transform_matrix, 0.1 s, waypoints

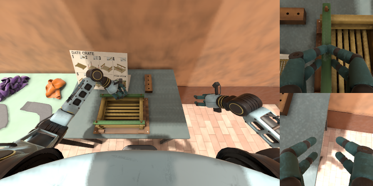R 400 -359 985, 56 9 -82, 15 -99 0, 38, tips 19 -27 131, 19 27 131, -19 28 131, -19 -27 131. L 464 106 936, -1 -56 -83, -100 1 1, 0, tips 19 6 126, 19 -4 125, -19 -16 130, -19 16 130. Base. Head 0 57. Camera 122 -1 1487, 54 0 -84, 0 -100 0
right matrix: 0.811 0.151 0.564 0.400 0.124 -0.988 0.086 -0.359 0.571 0.000 -0.821 0.985; gripper: 0.038; thumb: 0.019 -0.027 0.131; index: 0.019 0.027 0.131; middle: -0.019 0.028 0.131; ring: -0.019 -0.027 0.131
left matrix: 0.000 -1.000 -0.011 0.464 -0.826 0.006 -0.563 0.106 0.563 0.009 -0.826 0.936; gripper: 0.000; thumb: 0.019 0.006 0.126; index: 0.019 -0.004 0.125; middle: -0.019 -0.016 0.130; ring: -0.019 0.016 0.130
base: 0.000 0.000 0.000
head: -0.001 1.001

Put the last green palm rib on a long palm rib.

right matrix: 0.811 0.167 0.561 0.400 0.138 -0.986 0.094 -0.360 0.569 0.002 -0.823 0.986; gripper: 0.037; index: 0.019 0.027 0.132; ring: -0.019 -0.028 0.131
left matrix: 0.006 -1.000 0.005 0.465 -0.826 -0.008 -0.564 0.105 0.564 -0.001 -0.826 0.928; thumb: 0.019 -0.007 0.119; index: 0.019 0.015 0.112; middle: -0.019 0.018 0.111; ring: -0.019 -0.017 0.111
head: -0.017 1.002
